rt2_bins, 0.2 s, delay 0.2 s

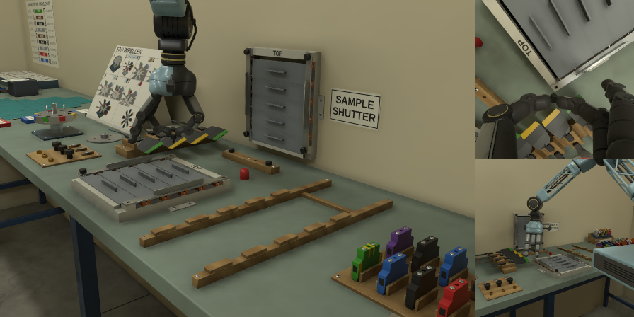R 627 311 936, -4 3 -100, -88 46 5, 8, tips 0 -18 158, 30 95 176, 0 13 160, -30 98 175. Camera 214 -790 1225, 46 84 -29, 88 -48 0

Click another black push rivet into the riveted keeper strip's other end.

0 128 128 125 128 128 128 255 128 128 128 128 128 128 128 128 128 128 128 128
